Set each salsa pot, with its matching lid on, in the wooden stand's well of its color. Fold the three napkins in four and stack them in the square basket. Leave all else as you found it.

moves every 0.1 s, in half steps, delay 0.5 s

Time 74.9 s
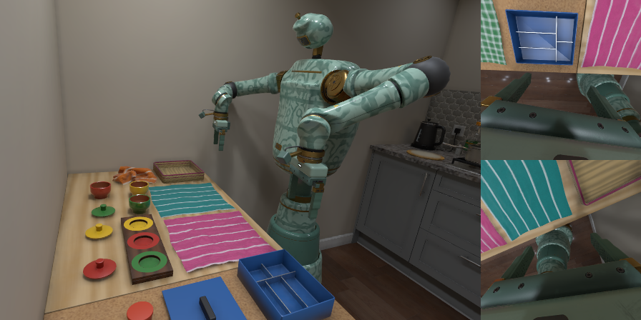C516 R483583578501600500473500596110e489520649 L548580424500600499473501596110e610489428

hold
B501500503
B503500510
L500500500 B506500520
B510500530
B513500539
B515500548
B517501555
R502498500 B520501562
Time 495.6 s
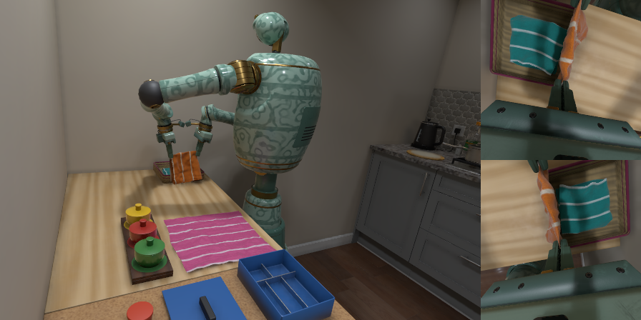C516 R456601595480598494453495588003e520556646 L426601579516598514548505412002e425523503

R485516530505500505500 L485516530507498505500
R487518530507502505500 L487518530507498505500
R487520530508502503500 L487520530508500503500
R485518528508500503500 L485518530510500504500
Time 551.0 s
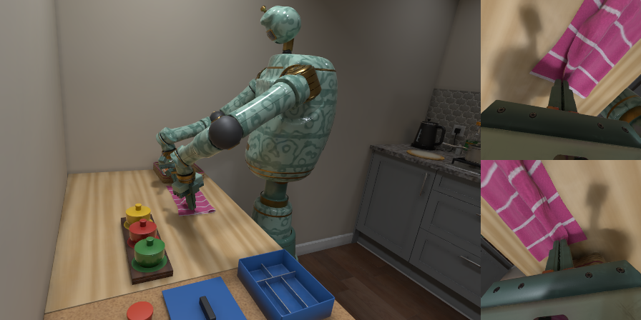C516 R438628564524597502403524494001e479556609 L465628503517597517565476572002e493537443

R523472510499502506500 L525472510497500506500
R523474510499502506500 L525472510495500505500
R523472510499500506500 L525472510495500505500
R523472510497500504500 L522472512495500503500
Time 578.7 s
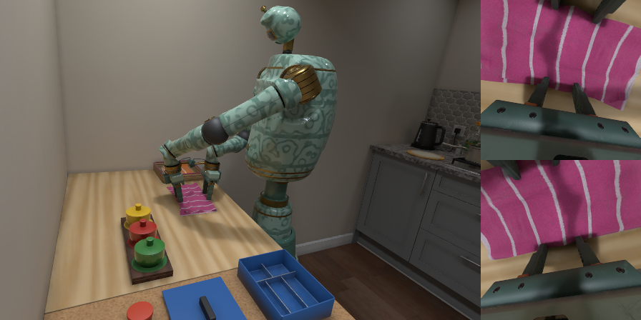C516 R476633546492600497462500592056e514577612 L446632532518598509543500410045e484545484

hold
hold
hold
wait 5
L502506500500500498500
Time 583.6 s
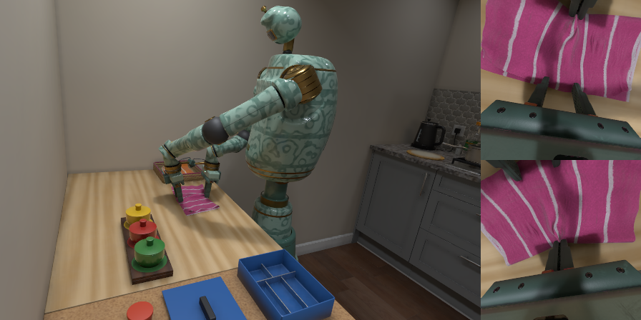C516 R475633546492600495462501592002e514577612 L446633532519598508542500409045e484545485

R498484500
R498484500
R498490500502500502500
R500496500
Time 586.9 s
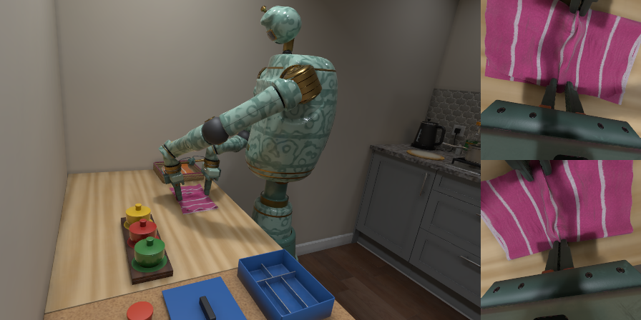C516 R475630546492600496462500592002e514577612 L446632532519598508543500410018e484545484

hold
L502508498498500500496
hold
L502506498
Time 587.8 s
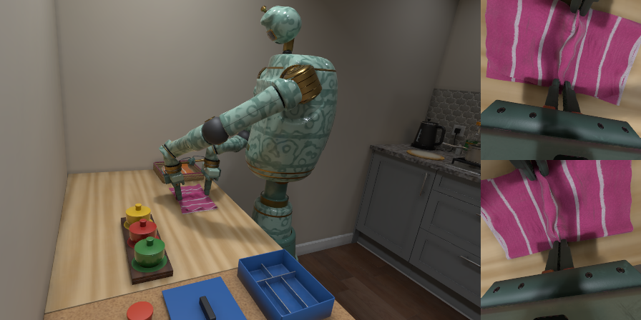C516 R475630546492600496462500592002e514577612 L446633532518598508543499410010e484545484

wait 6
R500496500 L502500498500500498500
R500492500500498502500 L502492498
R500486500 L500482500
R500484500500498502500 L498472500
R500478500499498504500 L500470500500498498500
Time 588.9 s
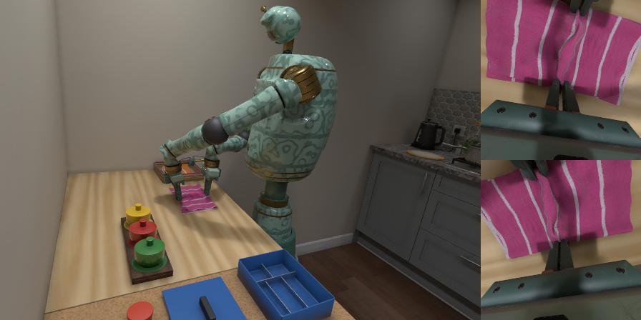C516 R475630546492600496462500592002e514577612 L446633532518598508543500410008e484545484

R500474502499498504500 L500470500
R500472502497498504500 L500470502
R500472502497498504500 L502472502
R502474502499496504500 L502472502500498500500
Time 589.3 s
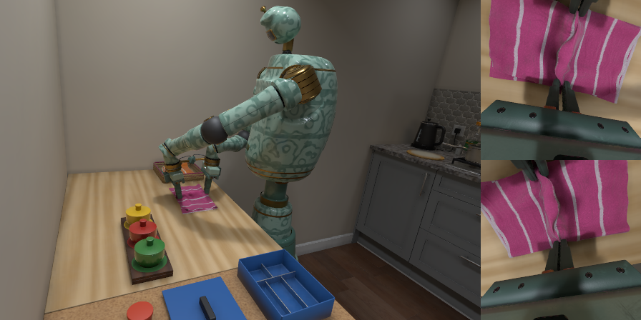C516 R475628546491600496461500592002e514577612 L446630532519598508543500410008e483545483

R502476502 L502474500
R500480500500498502500 L500482500
R500488500 L500488500
hold
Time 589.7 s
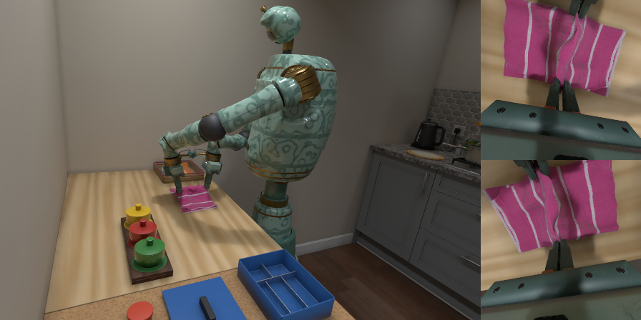C516 R475623546489599495459500591002e515577613 L446624532519598509544499410008e481542479

R500498500
hold
hold
R502490502500500502500 L500490502
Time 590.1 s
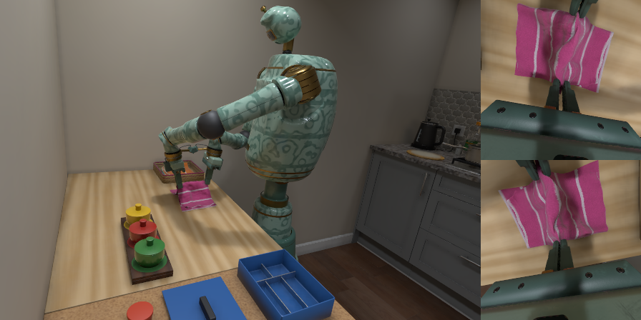C516 R475618547487599494457500591002e515577613 L447619532519598509544499410008e480539477

R501480504 L499478504
R499470506500498502500e497498504 L497466506500498500500
R499464506498498502500e496498501 L497460508
R497460508 L497458508
R499460508500498502500 L499458506
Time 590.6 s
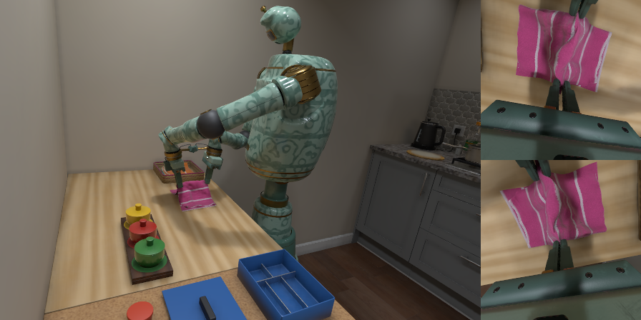C516 R475617547486599494457500590002e516577613 L447618532519598509544499410008e480539476

R499460508 L497458506
R499460508500498502500 L497458506
R499460508500498502500 L497458508500498500500
R499462508500498502500 L496460510
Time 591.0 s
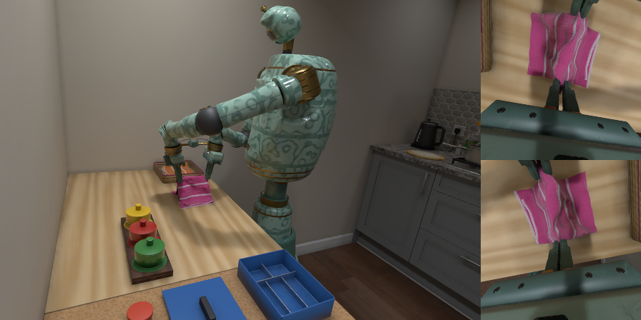C516 R474612548485599493457500590002e516577613 L446613533519598509545500411008e479536475

R495466515e501502494 L495464517
R494472525500500502500e488496514 L494470525e489478520
R490476533e474490534 L491474531e489480527
R490476535e464484545 L490476535e493484531
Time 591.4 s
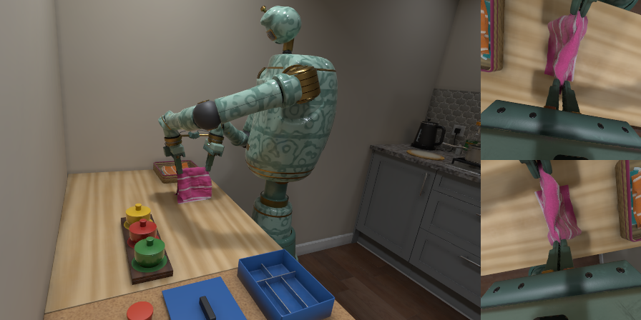C516 R474603550484598491455500589002e517577611 L445603535519598509545500411008e477531474

R490476535500498500500e459478554 L490476535
R490478533e456474558 L492478533
R493480531e456472556 L493480531502498500500
R493480529500500500500e461470552 L491480529
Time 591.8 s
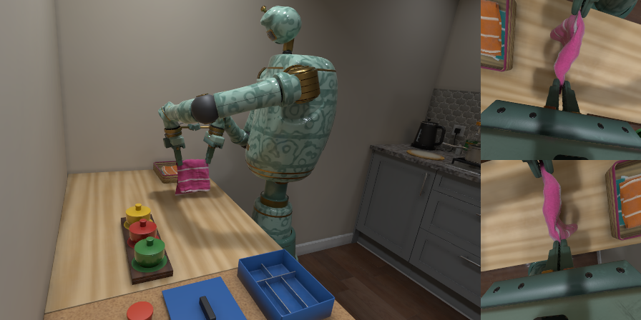C516 R473595553482598491455500589002e517577611 L444595538519598510546500411008e475526476

R494484523e473474542 L492484521
R496490513e481484527 L498490514
R499496506e491492515 L501494506
R500498502e499498506
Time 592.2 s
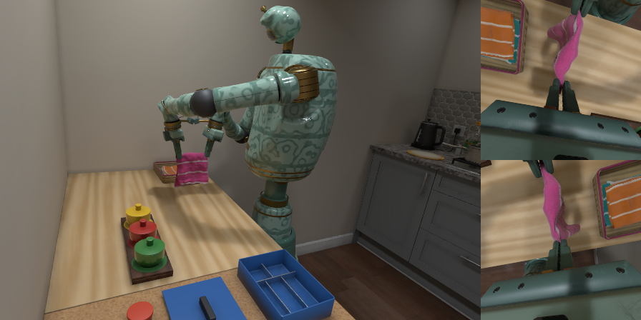C516 R471591560482598491454500589002e508573622 L442591545519598509546500411008e473523483

R500498500500500502500e502500502
hold
hold
hold
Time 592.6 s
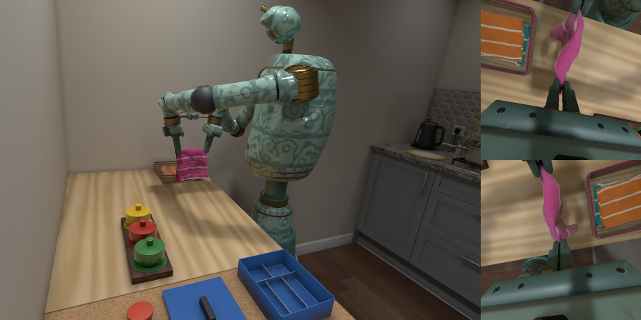C516 R469587566482598490454500589002e502568630 L440587551519598510547500412008e473521488

L500500500
hold
hold
hold
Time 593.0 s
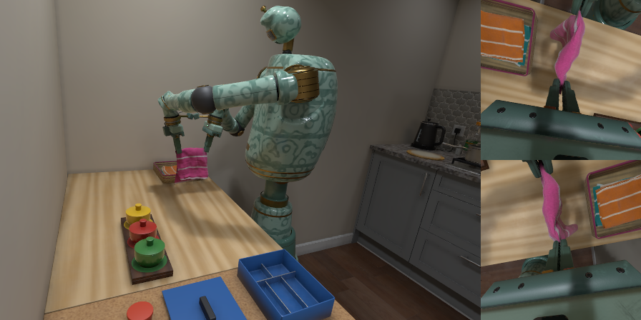C516 R469587566481598490454500589002e502567631 L440587551519598510547500412008e473521488

hold
hold
hold
hold
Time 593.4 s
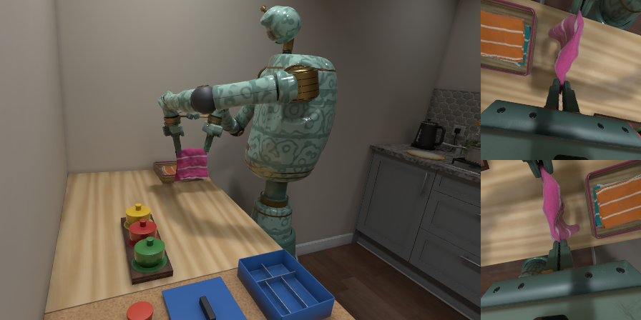C516 R469587566481598490454500589002e501567631 L440587551519598510547500412008e473521488

hold
hold
hold
hold
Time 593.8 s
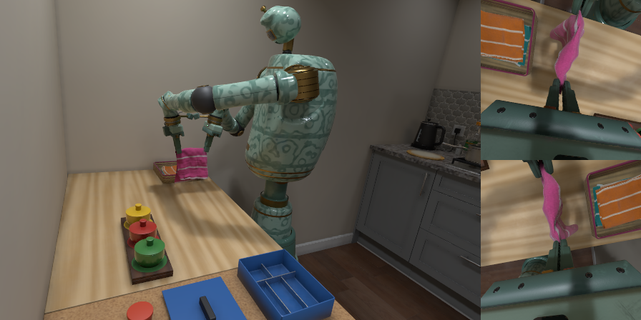C516 R469587566481598490454500589002e501567631 L440587551519598510547501412008e473521488

hold
hold
hold
hold
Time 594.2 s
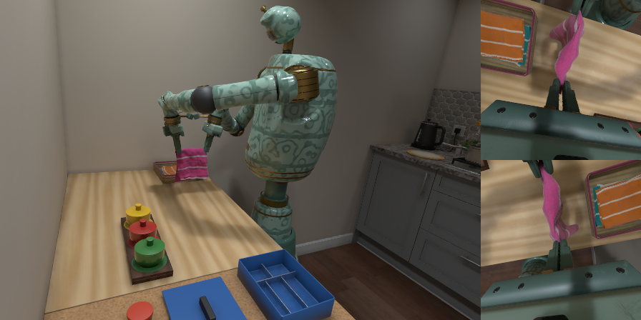C516 R469587566481598490454500589002e502567631 L440587551519598510547500412008e473521488

hold
hold
hold
hold
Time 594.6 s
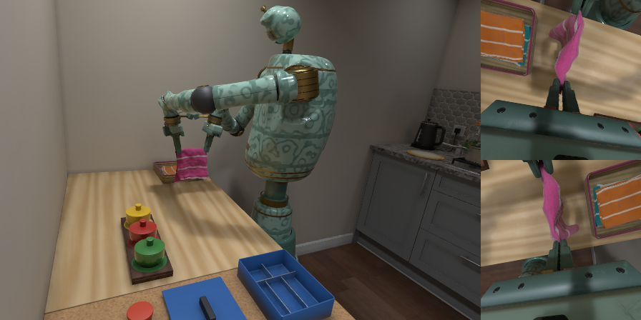C516 R469587566481598490454500589002e502567631 L440587551519598510547500412008e473521488

R500500498500498500500 L501498496 B500500498
R501500494 L501498492498498500500 B500499497
R501498492500498500500 L502500490 B501499495
R499498492500496500500 L504500488500498500500 B501499493
R500500488 L502500486500496500500 B501499492
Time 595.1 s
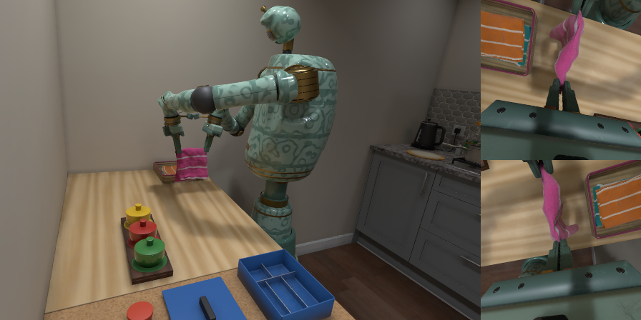C516 R469587566481598490454500589002e502567631 L440587551519598510547500412008e473521488

R503500484500496500500 L503498482500494500500 B501499491
R503498484500496500500 L503498480500496500500 B502498489
R501498482500494500500 L504500476500496500500 B502498487
R499500482500494500500 L504500474500494500500 B502498486
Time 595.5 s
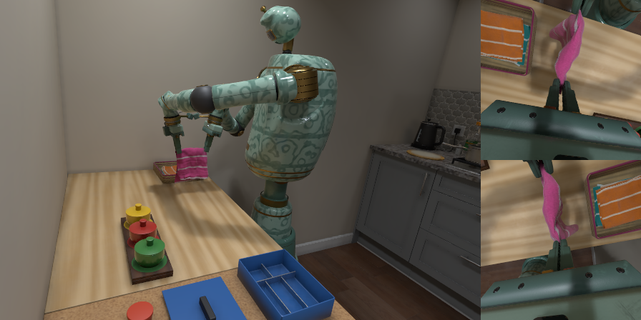C516 R469587566481598490454500589002e502567631 L440587551519598510546500411008e472521488

R502500478500494500500 L505500470500494500500 B502498485
R502498476500494500500 L505498468500494500500 B502497484
R502498476500492500500e498508475 L505498468500492500500 B502497483
R502500474498492500500e500508474 L505498468498492498500 B502497481
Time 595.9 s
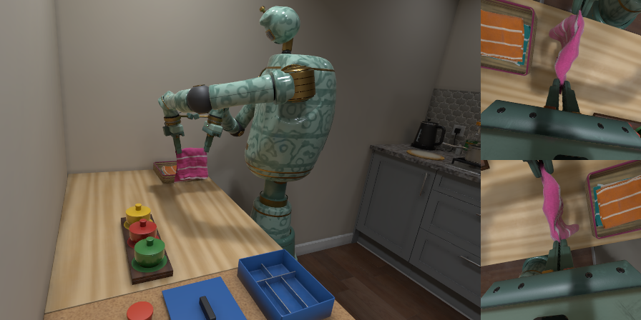C516 R469587566481598490454500589002e502567631 L440586551518598510547500412008e470521486

R503500470498492500500e494506475 L506500464498492498500 B502497480
R501498470500492502500e492502474 L505500460500492500500 B503497479
R501498470500492500500e492502474 L505500458500492500500 B503496479
R501500468500490500500 L507498459500492500500 B503496478
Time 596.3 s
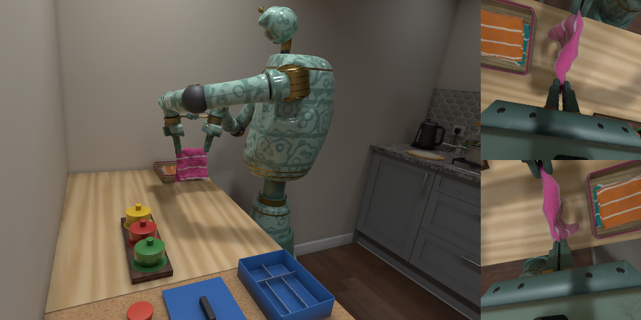C516 R469587566481598491454500589002e502567630 L440587550518598510547501412008e466521483

R503500468500490500500 L507500459500490500500 B503496477
R503498468500492500500 L507498459500490500500 B503496476
R502498466500490500500 L507500457498490500500 B503496476
R502500466500490500500 L507500457498490500500 B503497476
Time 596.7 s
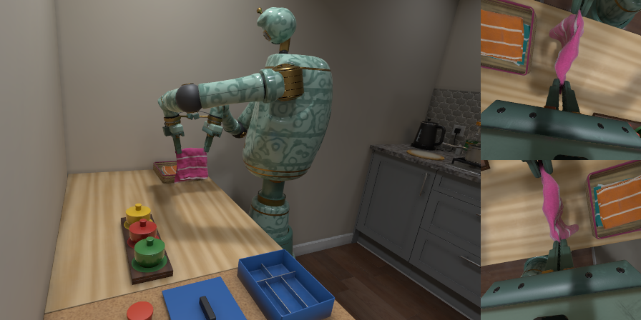C516 R469587566481598490454500589002e505569629 L440586550518598510547500412008e461521481

R504500466500490500500e497506467 L507500457500490498500 B503497476
R502498466500490502500 L508500455500490498500 B503496476
R502498464500490502500 L508498455500490500500 B503496476
R504498466500490500500 L507498457498492500500 B503496476
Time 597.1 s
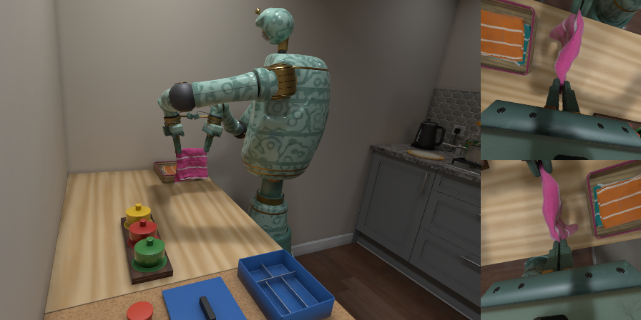C516 R469587566482598490454500589002e507569628 L440587551518598510547501412008e456520479

R504500466500490500500 L507500457498492500500 B503496476
R502500466498490500500 L507500457500490500500 B503496476
R501498468498490500500e499502471 L507500457500490500500 B503496476
R503498468500492500500e497500471 L505498458500490500500 B503496477
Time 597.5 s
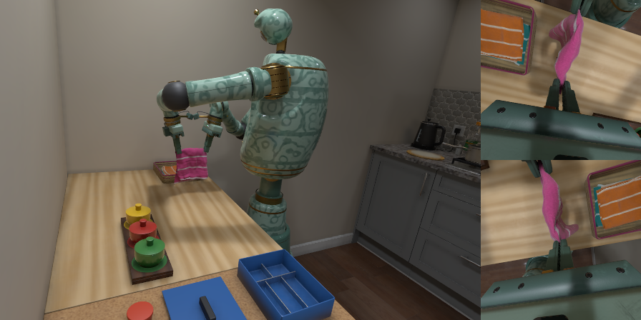C516 R469587565481598490453500588002e510570625 L440587550519598510547500412008e452520477

R503500468500492500500e496500473 L507498461500490500500 B503497478
R501500470500492500500e496500477 L506500463500492500500 B503497479
R501498472500492500500e496498477 L506500463498492498500 B502497480
R502498474500492500500 L506500464498492498500 B502497480
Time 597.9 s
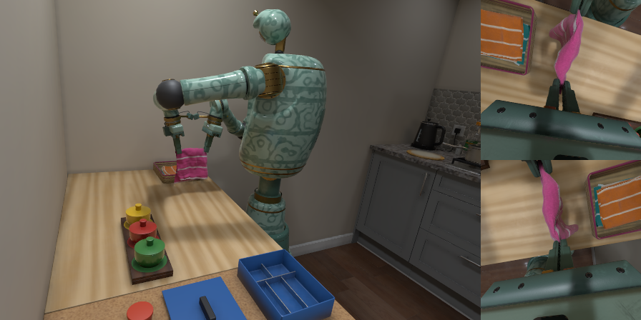C516 R469587566481598490453500588002e513570624 L441587551518598510547500412008e448519476

R504498474500492500500 L506500466500494500500 B502497481
R502500474500492502500 L505500468500494500500 B503497483
R500500476500494502500 L505498470500494500500 B502497484
R501500480500494500500 L504498474500494500500 B502497485
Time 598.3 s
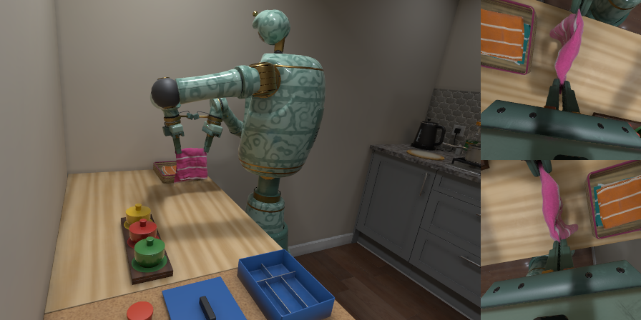C516 R469587566482598490454500589002e515570622 L440587551518598511547501412008e444518476

R501498482500494500500 L504498476500494500500 B502498486
R501498482500494500500 L504500478498494500500 B502498488
R501500484500496500500 L501500480 B501498489
R502498488500496500500 L503498482500496500500 B501499491
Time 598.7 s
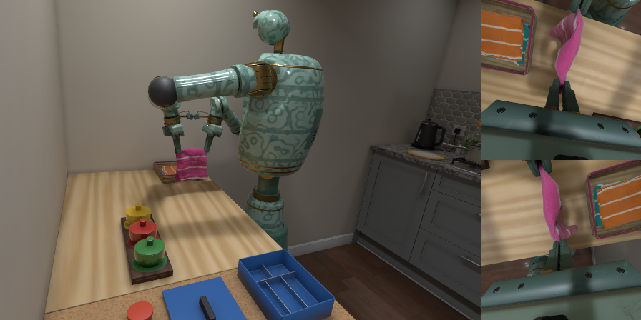C516 R469587566481598490453500588002e518569621 L440587551519598510547500412008e442517476

R502498490 L504498487 B501499492
R502498490500498500500 L502500488500498500500 B501499494
R501500494 L501500492500498500500 B501499495
R501500496500498500500 L501500494
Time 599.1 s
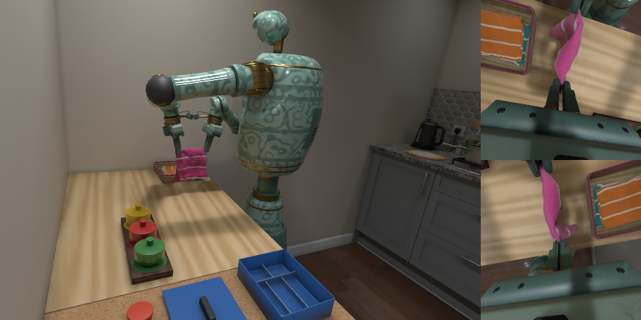C516 R469587566481598490453500588002e519569621 L440587551519598510547500412008e440517476

B500500499
hold
hold
hold
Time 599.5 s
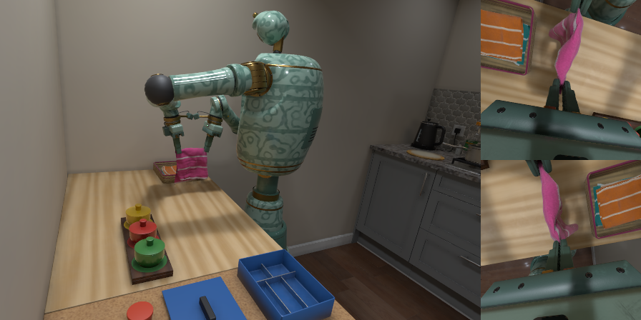C516 R469587566481598490454500589002e519568620 L440587551519598510547500412008e439516476

hold
hold
hold
hold
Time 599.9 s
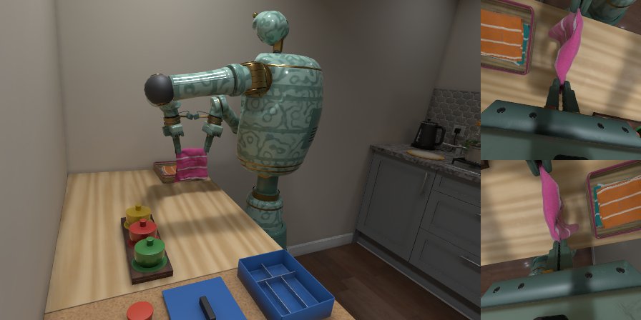C516 R469587566481598490453500588002e519568620 L440587551519598510547500412008e439516476

hold
hold
hold
hold
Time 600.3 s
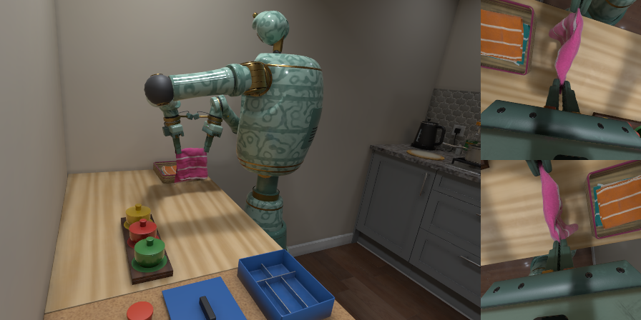C516 R469587566481598490453500588002e519568620 L440587551519598510547500412008e439516476

R499504504e498498510 L499504504
R498508510e495496519 L496508510
R495512517e496496526 L492512513
R495514519e500498526 L491516517
